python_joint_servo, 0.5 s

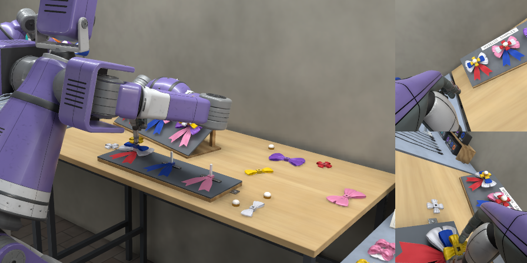R joints 106 32 -87 126 48 -70 54, 425 37 77, 0 0 -100, 72 69 0, 14, tips 15 26 125, 15 65 125, 7 44 72, -10 40 64. L joints 27 72 43 129 80 -99 26, 388 381 249, 0 0 -100, -100 0 0, 96, tips 15 12 123, 21 -106 124, 4 -106 125, -13 -107 122. Torso joints 368. Base. Camera -835 -1191 690, 75 58 -32, 62 -79 3
right.servo_j([1.853, 0.565, -1.515, 2.204, 0.840, -1.221, 0.937])
right.gripper.move(0.014)
right.move_thumb(0.015, 0.026, 0.125)
right.move_index(0.015, 0.065, 0.125)
right.move_middle(0.007, 0.044, 0.072)
right.move_ring(-0.010, 0.040, 0.064)
left.servo_j([0.469, 1.254, 0.754, 2.253, 1.393, -1.730, 0.455])
left.gripper.move(0.096)
left.move_thumb(0.015, 0.012, 0.123)
left.move_index(0.021, -0.106, 0.124)
left.move_middle(0.004, -0.106, 0.125)
left.move_ring(-0.013, -0.107, 0.122)
torso.move(0.368)
base.move(0.000, 0.000, 0.000)

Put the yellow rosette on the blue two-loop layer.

right.servo_j([1.831, 0.565, -1.527, 2.199, 0.809, -1.210, 0.938])
right.move_thumb(0.015, 0.025, 0.125)
right.move_index(0.015, 0.066, 0.125)
